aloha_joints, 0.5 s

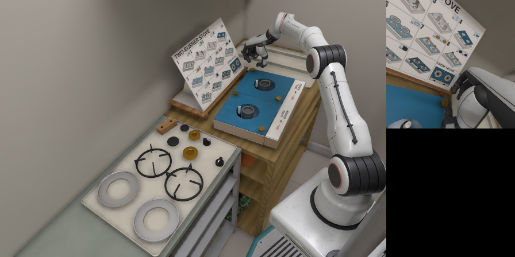R joints 32 56 48 13 56 -64, 809 -350 109, 0 -1 -100, 100 7 0, 24, tips 23 35 154, 24 98 157, 9 62 106, -14 57 94, -30 56 84. Torso joints 494. Base. Camera -77 595 942, 60 -36 -71, -58 -81 -8
[0.550, 0.972, 0.837, 0.222, 0.980, -1.124, 0.18, 0.023, 0.035, 0.154, 0.024, 0.098, 0.157, 0.009, 0.062, 0.106, -0.014, 0.057, 0.094, -0.030, 0.056, 0.084, 0.494, 0.000, 0.000, 0.000]

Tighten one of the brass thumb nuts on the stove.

[0.572, 1.057, 0.707, 0.245, 1.131, -1.333, 0.14, 0.023, 0.037, 0.154, 0.024, 0.096, 0.157, 0.009, 0.061, 0.106, -0.015, 0.057, 0.094, -0.030, 0.056, 0.085, 0.494, 0.000, 0.000, 0.000]
